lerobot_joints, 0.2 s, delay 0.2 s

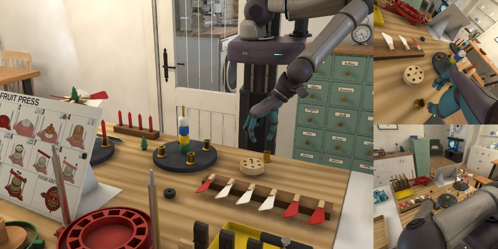R joints -83 85 -54 118 66 27 58, 394 71 85, 0 0 -100, 41 -91 0, 38, tips 15 20 124, 24 73 125, 6 73 125, -10 41 66, -22 39 60. Torso joints 841. Base. Camera 1442 182 537, -88 -31 -36, -32 95 -3
{"j1.pos": -82.7, "j2.pos": 84.8, "j3.pos": -54.0, "j4.pos": 118.2, "j5.pos": 66.0, "j6.pos": 27.4, "j7.pos": 57.6, "grip.pos": 39, "thumb_x.pos": 15.2, "thumb_y.pos": 20.4, "thumb_z.pos": 124.2, "index_x.pos": 23.9, "index_y.pos": 73.3, "index_z.pos": 125.3, "middle_x.pos": 6.3, "middle_y.pos": 73.2, "middle_z.pos": 125.4, "ring_x.pos": -9.8, "ring_y.pos": 40.6, "ring_z.pos": 65.6, "little_x.pos": -21.7, "little_y.pos": 38.7, "little_z.pos": 59.5, "t1.pos": 841.0, "forward.pos": 0.0, "left.pos": 0.0, "turn_left.pos": 0.0}

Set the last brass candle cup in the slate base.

{"j1.pos": -84.4, "j2.pos": 88.9, "j3.pos": -53.1, "j4.pos": 113.5, "j5.pos": 64.5, "j6.pos": 31.0, "j7.pos": 65.0, "grip.pos": 40, "thumb_x.pos": 15.5, "thumb_y.pos": 20.9, "thumb_z.pos": 124.6, "index_x.pos": 23.8, "index_y.pos": 73.6, "index_z.pos": 125.1, "middle_x.pos": 6.3, "middle_y.pos": 73.3, "middle_z.pos": 125.4, "ring_x.pos": -9.8, "ring_y.pos": 40.6, "ring_z.pos": 65.7, "little_x.pos": -21.3, "little_y.pos": 38.8, "little_z.pos": 59.1, "t1.pos": 841.0, "forward.pos": 0.0, "left.pos": 0.0, "turn_left.pos": 0.0}
